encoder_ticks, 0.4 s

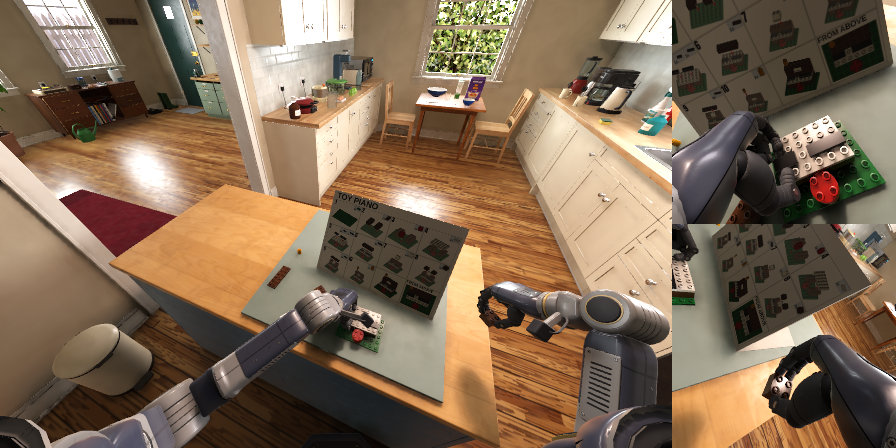R joints 95 30 -56 110 54 -94 -34, 380 -393 1014, 0 0 -100, 95 30 0, 25, tips 15 27 124, 23 67 126, 6 67 125, -10 43 56, -22 42 51. L joints 26 27 -78 95 13 -64 41, 438 -54 904, -7 -19 -98, -94 35 0, 13, tips 18 -28 107, 17 -67 108, 6 -44 71, -10 -41 62, -22 -40 57. Torso joints 685. Base. Camera 117 -3 1554, 75 -1 -66, -1 -100 0
3128,2393,1408,3299,2663,978,1663,25,15,27,124,23,67,126,6,67,125,-10,43,56,-22,42,51,2344,2353,1163,3128,2195,1325,2511,13,18,-28,107,17,-67,108,6,-44,71,-10,-41,62,-22,-40,57,685,0,0,2048

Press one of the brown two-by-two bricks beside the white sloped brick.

3128,2393,1408,3299,2663,978,1663,10,19,67,105,21,43,118,5,47,115,-10,43,55,-21,41,51,2337,2363,1173,3142,2203,1306,2512,4,17,-33,107,18,-59,108,6,-44,73,-10,-41,66,-21,-39,60,685,0,0,2048
